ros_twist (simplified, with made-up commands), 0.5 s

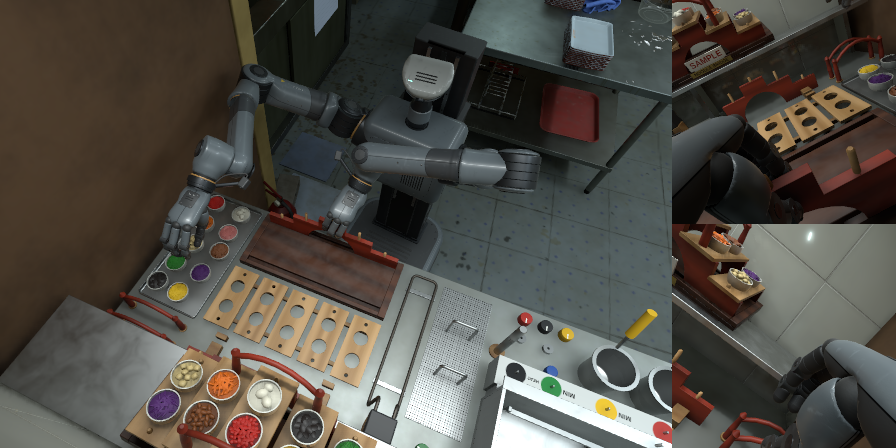R 709 -291 1015, 42 6 -90, 90 9 43, 32, tips 16 22 124, 26 71 125, 6 71 124, -15 71 121. L 426 -78 893, 18 -23 -96, -98 -12 -16, 7, tips 17 -32 124, 24 -55 125, 6 -55 125, -13 -57 121. Base. Camera 980 220 1869, -49 -25 -84, -49 87 3

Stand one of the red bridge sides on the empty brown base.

right_twist: {linear: {x: 0.000, y: 0.000, z: 0.000}, angular: {x: 0.00, y: 0.00, z: 0.00}}
right_gripper: {position: 0.032}
right_thumb: {thumb_x: 0.000, thumb_y: 0.000, thumb_z: 0.000}
right_index: {index_x: 0.000, index_y: 0.000, index_z: 0.000}
right_middle: {middle_x: 0.000, middle_y: 0.000, middle_z: 0.000}
right_ring: {ring_x: 0.000, ring_y: 0.000, ring_z: 0.000}
left_twist: {linear: {x: 0.000, y: -0.001, z: 0.000}, angular: {x: 0.00, y: 0.00, z: 0.00}}
left_gripper: {position: 0.020}
left_thumb: {thumb_x: -0.003, thumb_y: 0.053, thumb_z: 0.013}
left_index: {index_x: 0.004, index_y: -0.039, index_z: 0.008}
left_middle: {middle_x: 0.000, middle_y: -0.031, middle_z: 0.006}
left_ring: {ring_x: -0.002, ring_y: -0.015, ring_z: -0.002}
cmd_vel: {linear: {x: 0.000, y: 0.000}, angular: {z: 0.000}}
